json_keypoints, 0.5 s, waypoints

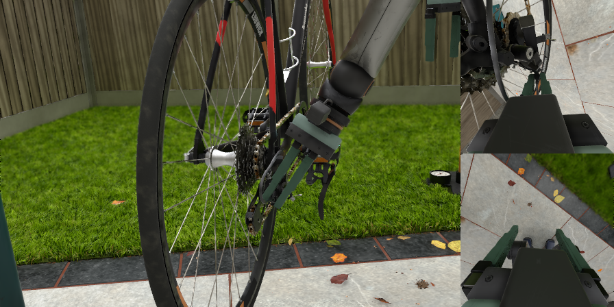R 407 57 594, 0 0 -100, 0 -100 0, 80. L 258 675 433, 20 56 -80, -70 -49 -52, 12. Camera -360 1108 736, 83 -48 -28, -52 -85 -7
{"right": {"points": [406.7, 57.4, 713.8, 406.7, 107.5, 593.8, 406.7, 7.5, 593.8]}, "left": {"points": [233.2, 607.1, 529.0, 246.5, 666.7, 424.5, 268.7, 682.4, 441.1]}}

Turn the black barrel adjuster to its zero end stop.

{"left": {"points": [206.9, 592.0, 503.2, 250.1, 671.4, 423.6, 262.1, 677.2, 438.5]}}
